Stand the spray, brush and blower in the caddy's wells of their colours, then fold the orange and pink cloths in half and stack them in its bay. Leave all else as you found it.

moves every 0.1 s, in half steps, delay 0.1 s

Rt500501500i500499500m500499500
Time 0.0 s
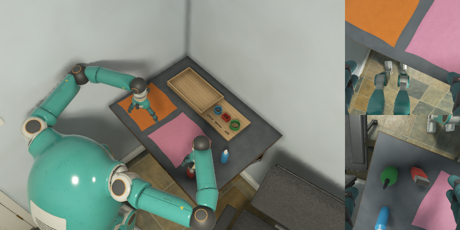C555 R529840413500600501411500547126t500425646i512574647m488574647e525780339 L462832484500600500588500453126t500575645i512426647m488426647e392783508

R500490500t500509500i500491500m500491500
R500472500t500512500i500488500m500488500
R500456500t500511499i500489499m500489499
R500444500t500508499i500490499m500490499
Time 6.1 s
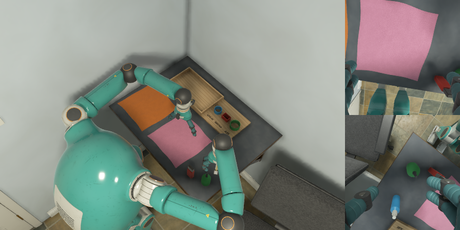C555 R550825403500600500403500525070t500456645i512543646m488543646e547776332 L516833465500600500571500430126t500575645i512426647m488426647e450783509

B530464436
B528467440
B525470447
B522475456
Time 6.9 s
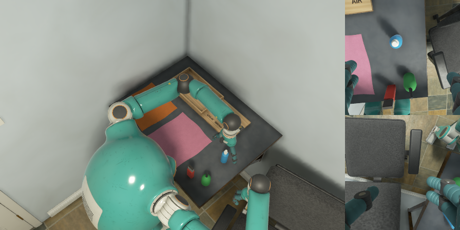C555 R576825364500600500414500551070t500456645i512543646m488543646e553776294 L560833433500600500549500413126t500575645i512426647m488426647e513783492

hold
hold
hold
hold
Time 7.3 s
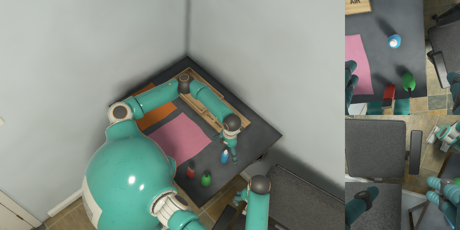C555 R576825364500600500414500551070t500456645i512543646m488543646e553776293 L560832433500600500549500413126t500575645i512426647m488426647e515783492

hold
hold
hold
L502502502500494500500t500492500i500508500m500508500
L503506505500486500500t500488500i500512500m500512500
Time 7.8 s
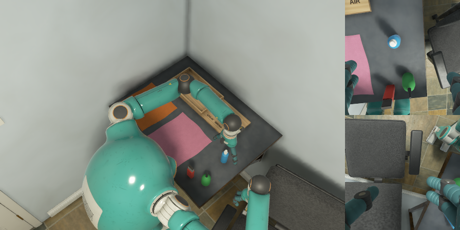C555 R576825364500600500414500551070t500456645i512543646m488543646e554776293 L560832433500600500548500413126t500575645i512426647m488426647e515783492

L503510509500480500500t500489500i500511500m500511500
L504512511500474500500t500491500i500511500m500511500
L506514511500468500500t500493500i500511500m500511500
L506516511500466500500t500494500i500511500m500511500
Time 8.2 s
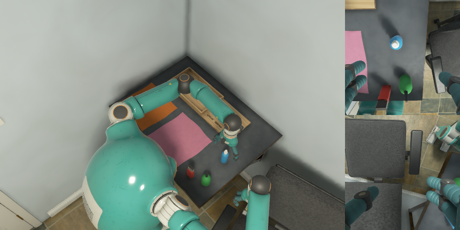C555 R576825364500600500414500551070t500456645i512543646m488543646e553776293 L561834434500600500560500420105t500562646i512440647m488440647e515784493

L506516513500464500500t500494500i500511500m500511500
L506516513500464500500t500494500i500504500m500504500
L506514513500466500500t500493500i500504500m500504500
L506516511500466500500t500492500i500503500m500503500
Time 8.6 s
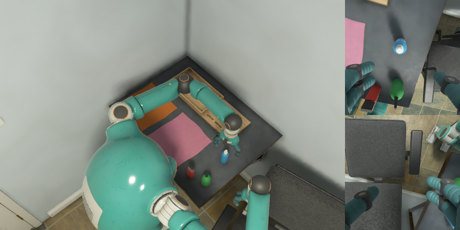C555 R576825364500600500414500551070t500456645i512543646m488543646e553776293 L562838437500600500579500439085t500554646i512452647m488452647e514785494

L506516511500464500500t500496500i500507500m500507500
L506516513500464500500t500501500i500502500m500502500
L508514513500466500500t500500499
L506516513500466500500t500489499i500508499m500508499
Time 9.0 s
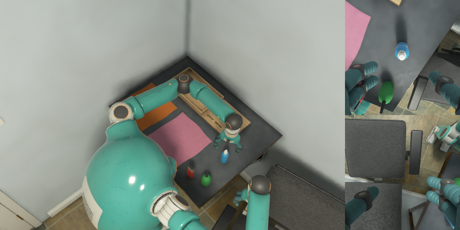C555 R576825364500600500414500551070t500456645i512543646m488543646e553776293 L564841440500600500592500461075t500548646i512457647m488457647e513787495

L506514511500468500500t500497500i500499500m500499500
L505512509500474500500
L503508507500480500500
L501506504500486500500
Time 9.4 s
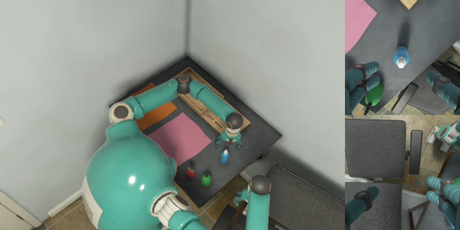C555 R576825364500600500414500551070t500456645i512543646m488543646e553776293 L565844442500600500599500484070t500544646i512457647m488457647e513788496

hold
hold
hold
L498518500502500500500t500496500i500505500m500505500
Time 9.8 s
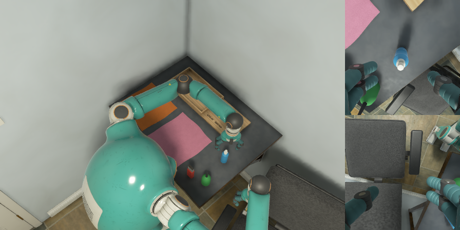C555 R576825364500600500414500551070t500456645i512543646m488543646e553776293 L565845442500600500599500490073t500546646i512456647m488456647e513789496

L498538500
L498552498t500496500
L498552498t500496500i500505500m500505500
L498554500t500495500i500505500m500505500
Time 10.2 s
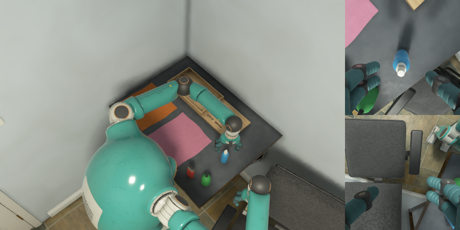C555 R576825364500600500414500551070t500456645i512543646m488543646e553776293 L565851442500600500599500490065t500542646i512460647m488460647e513792496

L500552500t500495500i500505500m500505500
L500546500t500495500i500505500m500505500
L500536500t500495500i500505500m500505500
L500520500t500495500i500505500m500505500
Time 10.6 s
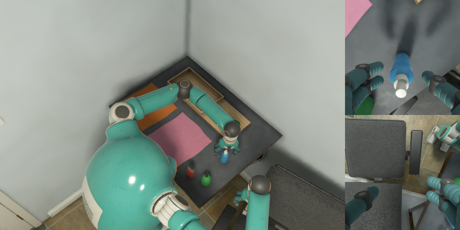C555 R576825364500600500414500551070t500456645i512543646m488543646e553776293 L565862442500600500599500490055t500537646i512465647m488465647e513798495

Lt500494500i500506500m500506500
Lt500494500i500506500m500506500
Lt500494500i500506500m500506500
Lt500494500i500506500m500506500
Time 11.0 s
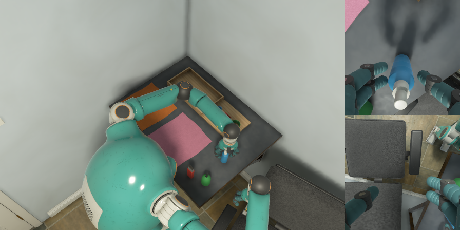C555 R576825364500600500414500551070t500456645i512543646m488543646e553776293 L565865442500600500599500490041t500530646i512471647m488471647e513800495

Lt500494500i500506500m500506500
Lt500494500i500506500m500506500
Lt500494500i500506500m500506500
Lt500498499i500502499m500502499
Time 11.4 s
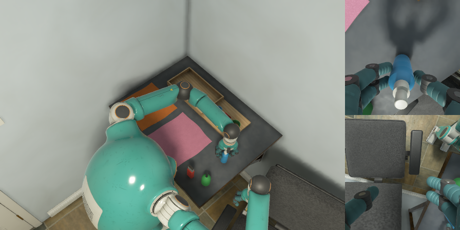C555 R576825364500600500414500551070t500456645i512543646m488543646e553776293 L565865442500600500599500490029t500524646i512478647m488478647e513800495

Lt500493497i500505498m500505498
Lt500488496i500508497m500509497
Lt500485495i500510497m500511497
L500494500
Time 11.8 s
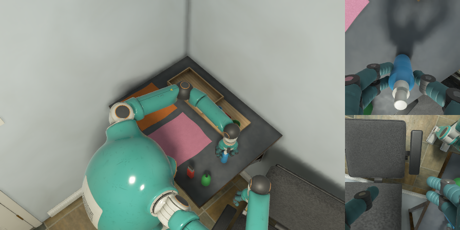C555 R576825364500600500414500551070t500456645i512543646m488543646e553776293 L565865442500600500599500490026t500522646i512479647m488479647e513800495

L500480500i500511496m500511496
L502462502
L502440510
L504428527
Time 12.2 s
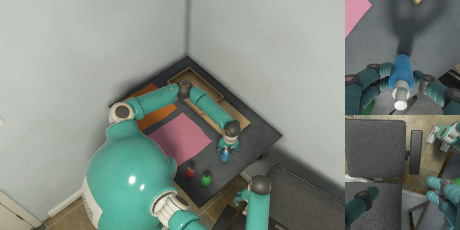C555 R576825364500600500414500551070t500456645i512543646m488543646e553776293 L565859443500600500599500490025t500521646i512480646m488479647e513798496

L509444560
L515472589
L516492606
L515498610
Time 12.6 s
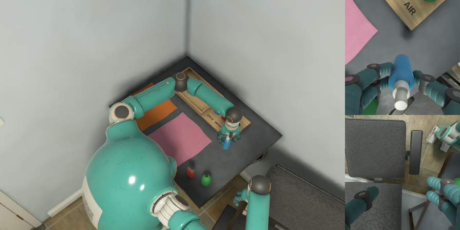C555 R576825364500600500414500551070t500456645i512543646m488543646e553776293 L567849457500600500599500490025t500521646i512480646m488479646e509791502

L516502608
L516502608
L516502608
L516502608
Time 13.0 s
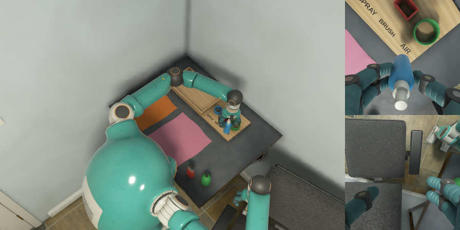C555 R576825364500600500414500551070t500456645i512543646m488543646e553776293 L571850480500600500599500490025t500521646i512480646m488479646e503791510

L516502608
L516502606
L516502595
L514502583
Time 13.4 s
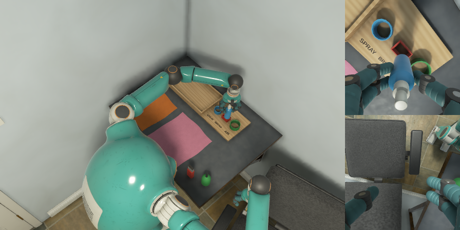C555 R576825364500600500414500551070t500456645i512543646m488543646e553776293 L574850503500600500599500490025t500521646i512480646m488479646e500792513

L511500562
L505498543
L503498521
L501500506
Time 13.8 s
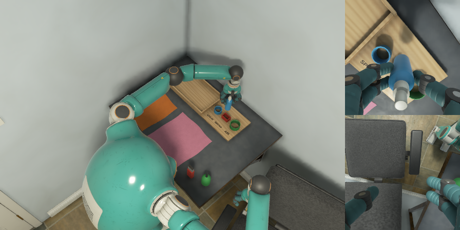C555 R576825364500600500414500551070t500456645i512543646m488543646e553776293 L576850515500600500599500490025t500521646i512480646m488479646e501792511

hold
hold
L482500501
L461502506498498500500
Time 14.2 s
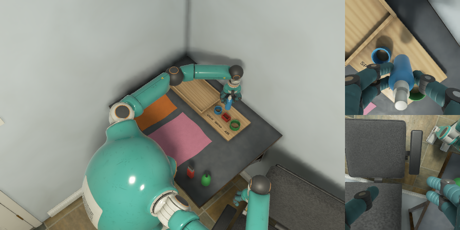C555 R576825364500600500414500551070t500456645i512543646m488543646e553776293 L576850515500600500599500490025t500521646i512480646m488479646e502792511

L448502508
L450502509498500500500
L463508504
L479514503
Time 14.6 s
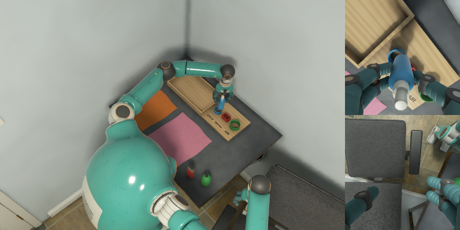C555 R576825364500600500414500551070t500456645i512543646m488543646e553776293 L566851517500600499600500490025t500521646i512480646m488479646e492792520

L492520501
L498520502
L500524500
L500526500
